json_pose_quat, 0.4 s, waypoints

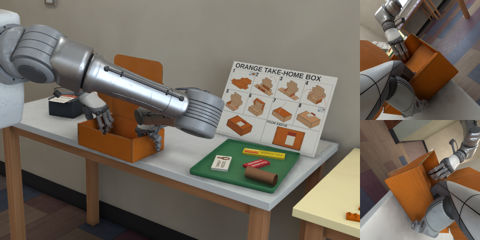R 628 -147 789, 50 5 -87, -1 100 5, 19, tips 16 33 135, 25 68 135, 7 68 135, -11 69 131. L 629 105 789, 21 -6 -98, 9 99 -4, 16, tips 16 -34 134, 25 -66 136, 6 -66 135, -12 -68 132. Base. Camera -625 -1091 1394, 79 53 -31, 57 -82 4
{"right": {"position": [0.628, -0.147, 0.789], "rotation": [0.257, -0.001, 0.966, 0.024], "gripper": 0.019, "thumb": [0.016, 0.033, 0.135], "index": [0.025, 0.068, 0.135], "middle": [0.007, 0.068, 0.135], "ring": [-0.011, 0.069, 0.131]}, "left": {"position": [0.629, 0.105, 0.789], "rotation": [0.105, 0.043, 0.993, -0.026], "gripper": 0.016, "thumb": [0.016, -0.034, 0.134], "index": [0.025, -0.066, 0.136], "middle": [0.006, -0.066, 0.135], "ring": [-0.012, -0.068, 0.132]}, "base": [0.000, 0.000, 0.000]}

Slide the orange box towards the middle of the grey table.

{"right": {"position": [0.627, -0.147, 0.789], "gripper": 0.017, "thumb": [0.016, 0.035, 0.135], "index": [0.025, 0.066, 0.135], "middle": [0.007, 0.066, 0.135], "ring": [-0.011, 0.067, 0.131]}, "left": {"position": [0.627, 0.107, 0.789], "gripper": 0.014, "thumb": [0.016, -0.036, 0.134], "index": [0.025, -0.064, 0.135], "middle": [0.006, -0.065, 0.135], "ring": [-0.012, -0.066, 0.132]}}
